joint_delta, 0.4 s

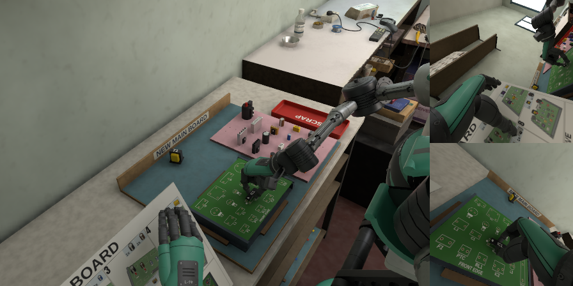R joints 60 21 -87 111 16 -92 89, 420 41 63, 6 1 -100, 100 -3 6, 1, tips 15 36 124, 16 59 125, 7 45 63, -10 42 56, -22 42 51. L joints 107 119 -123 117 2 41 42, 396 362 220, 74 -33 -59, -27 65 -71, 96, tips 15 12 123, 21 -106 124, 4 -106 125, -13 -107 122, -28 -104 102. Torso joints 275. Base. Camera 106 604 765, 48 -61 -63, -80 -60 -3

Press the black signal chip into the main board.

R495495496494489496510499t502516494i502484494m500500500r500500500l501499500 L500499500499500500500500 B500500500
